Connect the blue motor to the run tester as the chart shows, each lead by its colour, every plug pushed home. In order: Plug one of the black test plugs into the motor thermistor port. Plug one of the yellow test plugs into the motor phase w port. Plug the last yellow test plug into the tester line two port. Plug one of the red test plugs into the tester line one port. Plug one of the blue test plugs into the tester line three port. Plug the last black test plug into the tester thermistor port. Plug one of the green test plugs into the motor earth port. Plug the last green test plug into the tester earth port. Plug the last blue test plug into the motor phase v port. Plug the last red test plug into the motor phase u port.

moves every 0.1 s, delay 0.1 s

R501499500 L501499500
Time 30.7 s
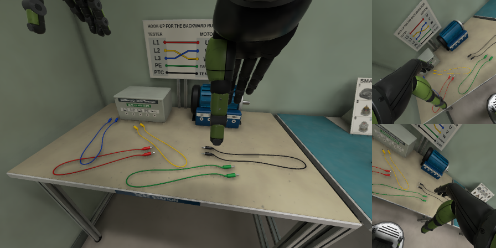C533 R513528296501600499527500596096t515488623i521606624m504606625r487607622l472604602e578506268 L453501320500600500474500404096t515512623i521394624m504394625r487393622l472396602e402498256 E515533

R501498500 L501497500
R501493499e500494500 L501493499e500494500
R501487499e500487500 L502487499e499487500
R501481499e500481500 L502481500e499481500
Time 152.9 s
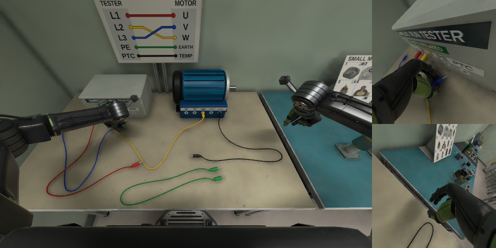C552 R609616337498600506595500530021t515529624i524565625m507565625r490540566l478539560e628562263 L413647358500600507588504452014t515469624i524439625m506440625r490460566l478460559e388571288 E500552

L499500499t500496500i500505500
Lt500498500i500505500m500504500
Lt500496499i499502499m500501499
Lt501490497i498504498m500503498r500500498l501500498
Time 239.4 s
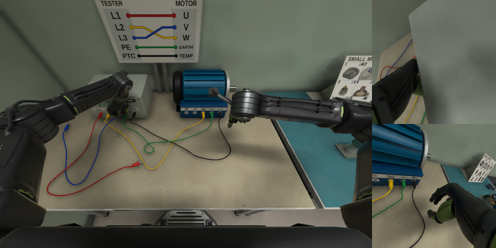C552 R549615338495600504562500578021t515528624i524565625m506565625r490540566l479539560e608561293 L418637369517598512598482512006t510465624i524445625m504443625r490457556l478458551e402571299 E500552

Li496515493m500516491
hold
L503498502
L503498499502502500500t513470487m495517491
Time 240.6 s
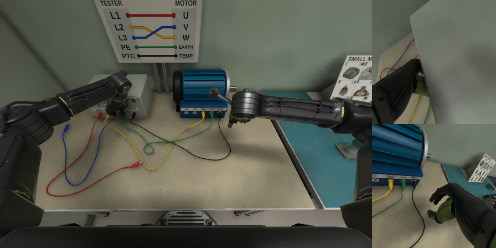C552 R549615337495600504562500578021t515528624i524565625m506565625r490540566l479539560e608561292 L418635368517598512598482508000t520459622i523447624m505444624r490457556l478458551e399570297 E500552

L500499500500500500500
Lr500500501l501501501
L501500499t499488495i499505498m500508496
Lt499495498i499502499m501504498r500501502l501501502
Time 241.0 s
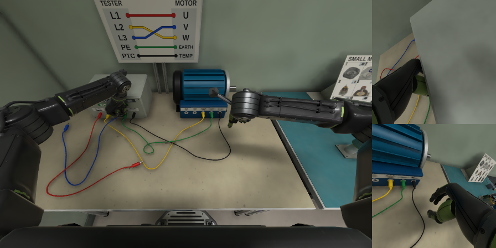C552 R549615338495600504562500578021t515528624i524565625m506565625r490540566l479539560e608561292 L418635368517598512598482508000t518457622i523448624m505444624r490457556l478459552e399570297 E500552

L500499499t498500500i500499500m501502499r500501502
Lt498502501i500499500m501501500r500501503l500501503
Lr500501503
Lr500501503l500501502
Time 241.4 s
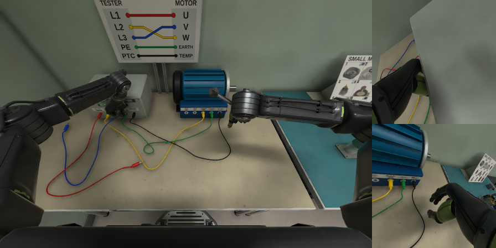C552 R549615337495600504562500578021t515528624i524565625m506565625r490540566l479539560e608561292 L417635368517598512598482508000t516459622i523446624m507445624r490458559l479460554e399570297 E500552

Ll501500502
Lt500501500i500499500m499500500
Lt499505501i500496501m500497500r500500502l500500502
Lt499510502i501491501m500493501r500501503
Lt499511502i501490501m500491501r500501503l500500502
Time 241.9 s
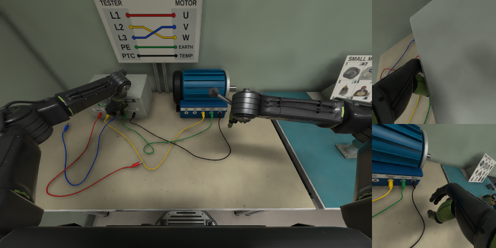C552 R549615337495600504562500578021t515528624i524565625m506565625r490540566l479539560e608561292 L418635368517598512598482508002t516461623i523444625m506443624r490459563l479460557e399570297 E500552

Lr500500502
Lr500500502
Ll500501501
hold
hold
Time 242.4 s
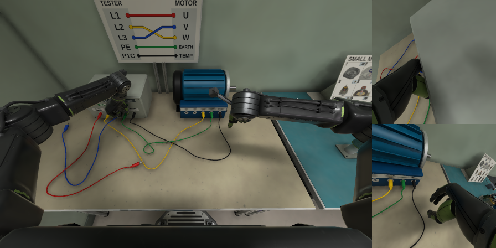C552 R549615337495600504562500578021t515528624i524565625m506565625r490540566l479539560e608561292 L418635368517598512598482508020t515471625i524435625m506435625r490460566l479461559e399570297 E500552

L501498497
L501491495
L499478492
L488474490500500501500
L467485488499499503500
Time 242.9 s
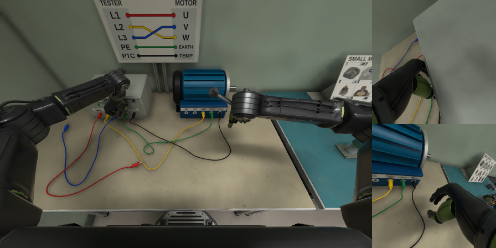C552 R549615337495600504562500578021t515528624i524565625m506565625r490540566l479539560e608561292 L418631366517598512598482508021t515471625i524435625m506435625r490460566l478461559e397568295 E500552

L451496489499498504500
L446500489499498504500e481496483
L446501489499498504500e483495484
L446501489498498504500e485495484
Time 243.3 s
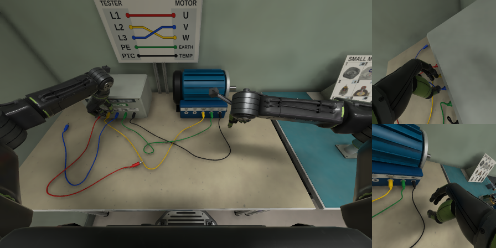C552 R549615337495600504562500578021t515528624i524565625m506565625r490540566l479539560e608561292 L399627362512599511599487510021t515471625i524435625m506435625r490460566l478461559e388566289 E500552

L447501489498498504500
L447502489499498504500
L448504489499498505500
L448505489499498505500
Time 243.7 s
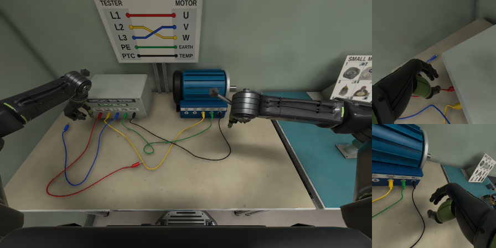C552 R549615337495600504562500578021t515528624i524565625m506565625r490540566l479539560e608561292 L375629357506599509599493513021t515471625i524435625m506435625r490460566l478461559e382564282 E500552

L448508489499497504500
L449512489499497504500
L455513491499498505500e502504502
L465514493499499504500
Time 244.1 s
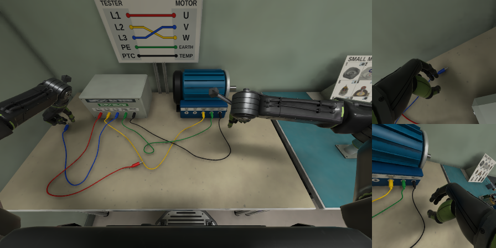C552 R549615337495600504562500578021t515528624i524565625m506565625r490540566l479539560e608561292 L352633353500600507599499517021t515471625i524435625m506435625r490460566l478461559e380566278 E500552

L478511495499499503500
L490507497
L497502498
hold
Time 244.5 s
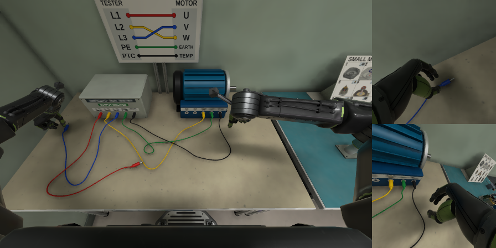C552 R549615337495600504562500578021t515528624i524565625m506565625r490540566l479539560e609561292 L341638351496600505598503518021t515471625i524435625m506435625r490460566l478461559e382568279 E500552

hold
hold
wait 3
L502498500
hold
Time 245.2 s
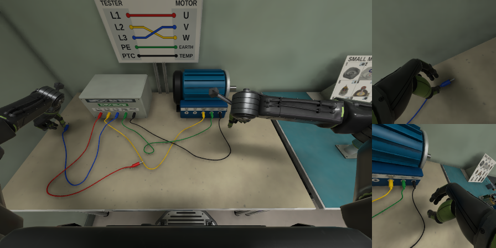C552 R549615337495600504562500578021t515528624i524565625m506565625r490540566l479539560e608561292 L340639350496600505598503518021t515471625i524435625m506435625r490460566l478461559e381568279 E500552

hold
hold
L501506504500502500500
L500514509500503500500
L501515507
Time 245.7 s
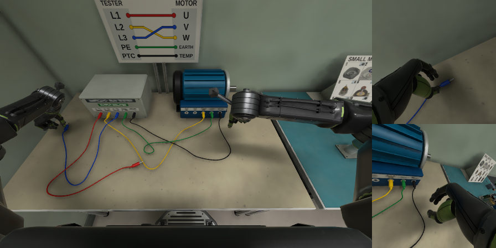C552 R549615338495600504562500578021t515528624i524565625m506565625r490540566l479539560e608561292 L340640352496600505598503517021t515471625i524435625m506435625r490460566l478461559e382569281 E500552

L501512502501501500500
L501509499
L501506498
L501503498
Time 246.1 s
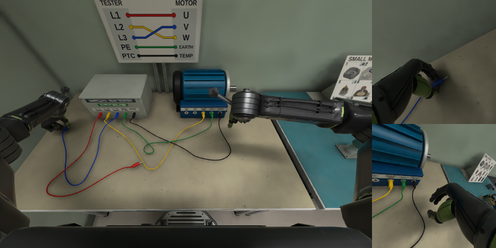C552 R549615337495600504562500578021t515528624i524565625m506565625r490540566l479539560e608561292 L340646353496600506599503515021t515471625i524435625m506435625r490460566l478461559e386573283 E500552

L501501499
hold
L501500499
hold
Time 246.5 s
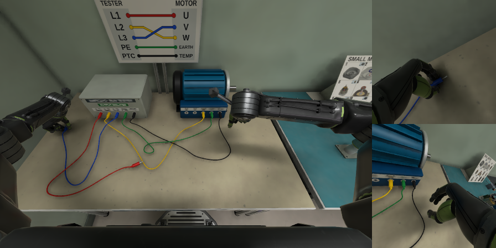C552 R549615338495600504562500578021t515528624i524565625m506565625r490540566l479539560e608561292 L340647354496600506599503515020t515471624i524435625m506435625r490460566l478461559e386574284 E500552

hold
Lt501495500i500505500m500505500
L500500498
Lt501494500i500505500m500505500
Lt500494500i500505500m500505500
Lt500494500i500505500m500505500
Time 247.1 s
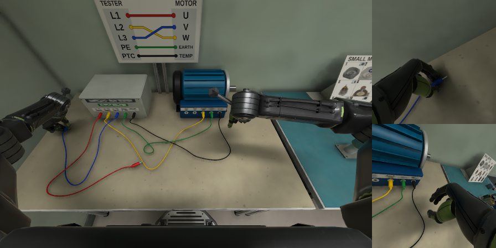C552 R549615338495600504562500578021t515528624i524565625m506565625r490540566l479539560e608561292 L340647354496600506599503515013t515468625i524440625m506440625r490460566l478461559e386574284 E500552

Lt500497499m500506500
Lt501491497i499502499m500502498r500500499
Lt502484495i498505498m500504497r500500497l501499498
Lt502478492i498507497m500506496
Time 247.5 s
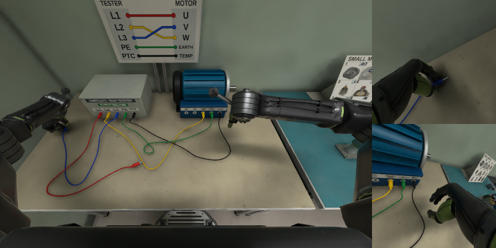C552 R549615338495600504562500578021t515528624i524565625m506565625r490540566l479539560e608561292 L340647354496600506599503515010t515468625i524443626m506443626r490460566l478461559e386574284 E500552

Lt502480493r500500497l501499497
Li498508497m499508496r500500497
Li498509497m499509496l500500498
L500499498t502480493r500500497l500500498
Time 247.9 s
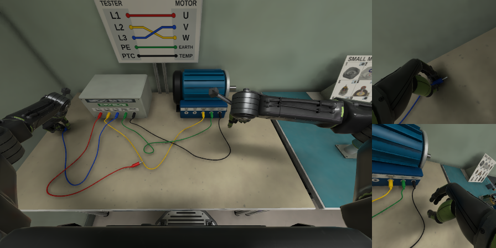C552 R549615338495600504562500578021t515528624i524565625m506565625r490540566l479539560e608561292 L340647354496600506599503515008t515466624i523442625m506442625r491460562l479460556e386574284 E500552

L500494498t502479492i498510496r500500497l500500498
L500487498m499510495l500500498
L500475499r499499497l500499498
L504467497
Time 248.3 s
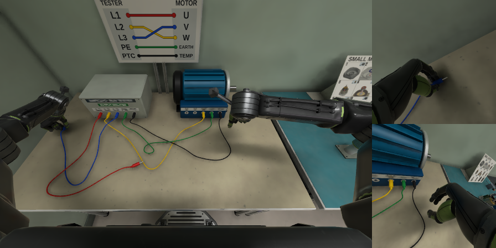C552 R549615337495600504562500578021t515528624i524565625m506565625r490540566l479539560e608561292 L340644353496600506599503515008t514465624i523443625m506442625r491460559l479460554e385572283 E500552

L517465492502498499500
L532468486504496498500i499510496r500499499l500499498e482482479
L541474482506496497500e483486478
L545481481506496497500e487491480
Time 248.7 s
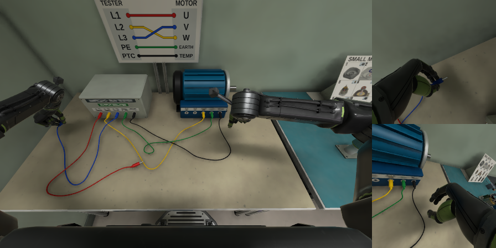C552 R549615337495600504562500578021t515528624i524564625m506565625r490540566l479539560e609561292 L349630350497599510598501519008t514465624i524443625m506442625r490459557l478458552e378565276 E500552

L547487480505495497500m500510496r500499499e491494485
L548491480505495497500
L548494480505495497500
L549496480506495497500
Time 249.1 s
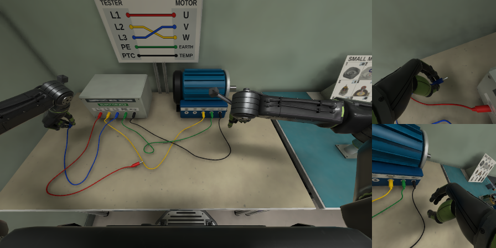C552 R549615338495600504562500578021t515528624i524565625m506565625r490540566l479539560e608561292 L369625342500598519597495525008t514465624i524443625m506442625r490458556l478458551e373562267 E500552

L550499479506495497500
L548501480505495497500
L540501483504496498500
L531501487503497498500
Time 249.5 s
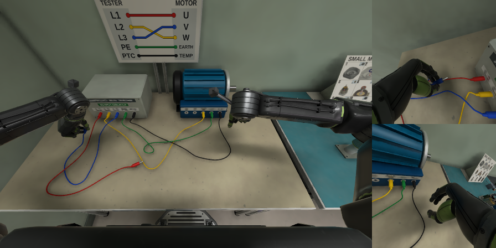C552 R549615338495600504562500578021t515528624i524565625m506565625r490540566l479539560e608561292 L389625334501596528594490532008t514465624i524443625m506442626r490458556l478458551e373563266 E500552

L519501492502498498500e503499506
L510500496
hold
hold
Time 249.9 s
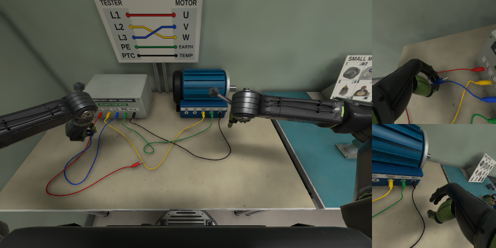C552 R549615338495600504562500578021t515528624i524565625m506565625r490540566l479539560e608561292 L396625332502595530593487533008t514465624i524443625m506442626r490458556l478458551e373563267 E500552

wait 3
L500500499
hold
Lt504479493m499511495r500499500
hold
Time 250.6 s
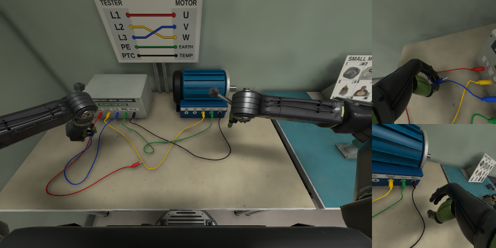C552 R549615338495600504562500578021t515528624i524565625m506565625r490540566l479539560e608561292 L396625332502595530593487533008t514465624i524443625m506442626r490458556l478458551e373563267 E500552

hold
B499497496
B497489485
B493477469
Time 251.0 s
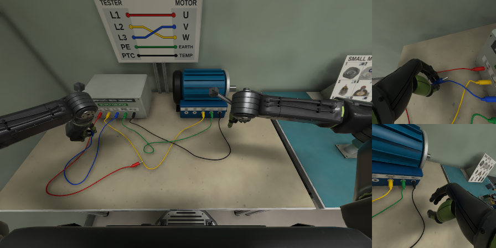C552 R549615338495600504562500578021t515528624i524565625m506565625r490540566l479539560e609561292 L396626332503595530593487533008t515465625i524443625m506442625r490457556l478458551e374563267 E500552

B488466454
B485458442
B483452434
L500498498500499501500 B482450432
